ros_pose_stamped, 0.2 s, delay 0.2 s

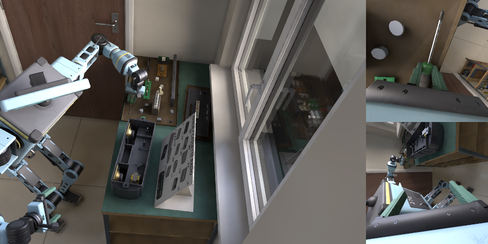R 394 -327 232, -5 85 -52, 37 -47 -80, 108. L 303 505 26, -20 -8 -98, -90 -37 22, 25. Base. Camera 943 -758 1461, -15 65 -75, 92 36 13
right_pose: {position: {x: 0.3937, y: -0.3271, z: 0.2324}, orientation: {x: -0.854, y: -0.176, z: -0.071, w: 0.484}}
right_gripper: {position: 0.1082}
left_pose: {position: {x: 0.3035, y: 0.5050, z: 0.0258}, orientation: {x: 0.825, y: -0.555, z: -0.061, w: 0.090}}
left_gripper: {position: 0.0253}
base: {forward: 0.0000, left: 0.0000, turn_left: 0.000}

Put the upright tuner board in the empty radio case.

left_pose: {position: {x: 0.3035, y: 0.5050, z: 0.0262}, orientation: {x: 0.825, y: -0.555, z: -0.061, w: 0.086}}
left_gripper: {position: 0.0373}
